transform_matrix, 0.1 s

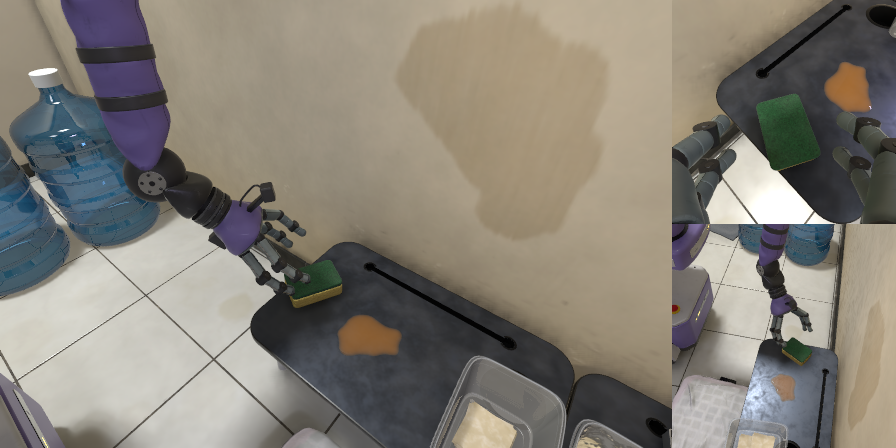R 537 -159 318, 49 -48 -73, -70 -71 0, 96, tips 18 -56 147, 18 56 147, -18 56 147, -18 -56 147. Camera 249 -485 749, 60 48 -64, 62 -78 -1
matrix: 0.520 -0.702 0.486 0.537 -0.516 -0.712 -0.476 -0.159 0.681 -0.003 -0.733 0.318; gripper: 0.096; thumb: 0.018 -0.056 0.147; index: 0.018 0.056 0.147; middle: -0.018 0.056 0.147; ring: -0.018 -0.056 0.147

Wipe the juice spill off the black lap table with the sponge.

matrix: 0.516 -0.708 0.482 0.546 -0.521 -0.706 -0.480 -0.169 0.680 -0.003 -0.733 0.290; thumb: 0.018 -0.057 0.146
